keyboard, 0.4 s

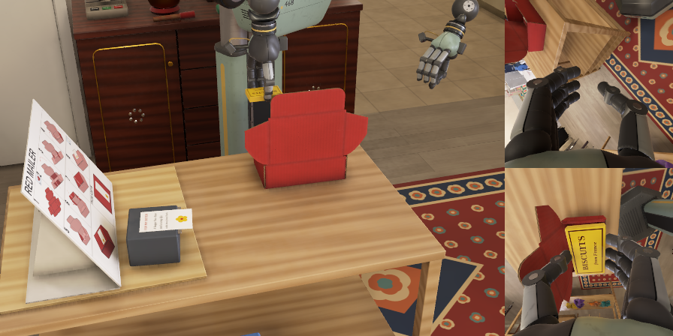R 14 693 1554, -1 100 -1, -21 0 98, 49, tips 0 -35 145, 23 32 147, 0 32 147, -23 32 147. L 504 801 1835, -46 77 -45, 53 64 55, 27, tips 0 23 145, 23 -21 147, 0 -21 146, -23 -21 146. Base. Camera 934, -1 51 86, 100 2 0

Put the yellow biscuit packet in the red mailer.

R> d35 f86 w5 x15 L> d1 x1
